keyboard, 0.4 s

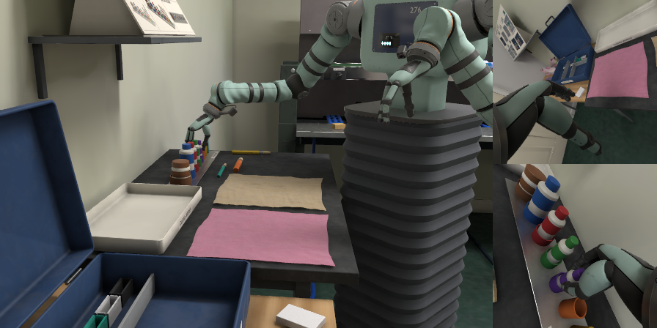R -156 358 1502, 0 100 0, -90 0 -43, 16, tips 13 25 104, 17 54 105, 3 53 104. L 313 155 951, 0 100 0, 77 0 64, 81, tips 13 10 103, 18 -89 104, 3 -90 105. Base. Camera 413, 0 26 96, 100 0 0

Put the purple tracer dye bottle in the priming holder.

R> f2 x15 thumb -1 -9 3 index 0 6 2 middle 0 3 1
